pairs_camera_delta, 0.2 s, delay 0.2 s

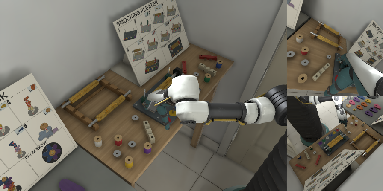R 46 75 908, 1 74 67, -59 -54 60, 72, tips 15 -12 123, 15 106 123, 6 44 74, -10 40 66, -21 39 59. Base. Camera 789, 3 -70 -71

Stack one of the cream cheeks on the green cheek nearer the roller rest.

position x=-21 y=+18 z=+8 rotation rx=+2.5 ry=+10.0 rz=+12.7 grip=-1 thumb thumb_x=+0 thumb_y=+0 thumb_z=+0 middle middle_x=+0 middle_y=+0 middle_z=+0 ring ring_x=+0 ring_y=+0 ring_z=+0 little little_x=+1 little_y=+0 little_z=+0 | base forward=+0 left=+0 turn_left=+0.0
